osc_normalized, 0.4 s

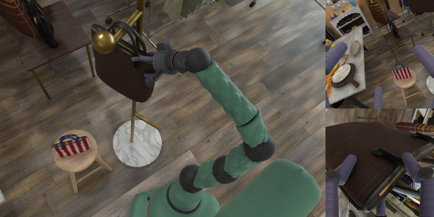R 326 -480 1462, 67 -26 -69, 74 26 62, 76. L 345 64 1362, 60 -79 -14, -79 -61 5, 102. Camera 266 57 2285, -4 -42 -91, -98 -17 12

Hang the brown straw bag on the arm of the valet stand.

[0.003, 0.004, -0.001, -0.004, 0.012, -0.001, -1.00, 0.000, 0.000, 0.000, 0.000, 0.000, 0.000, -1.00]
